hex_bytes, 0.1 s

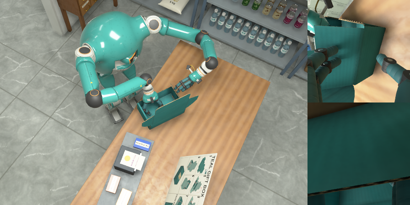R 64 1550 709, 24 88 -42, 93 -9 35, 40, tips 0 -29 145, 12 28 146, -12 28 147. L 217 1468 819, -67 65 -37, 53 76 38, 66, tips 0 41 146, 12 -44 147, -12 -40 147. Base. Camera 1572, 4 89 45, 100 -4 0

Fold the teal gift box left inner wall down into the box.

800800800800800800A528008008008008008008008008007F87E98317B880484C7C48008008008008117FF800800800800800800
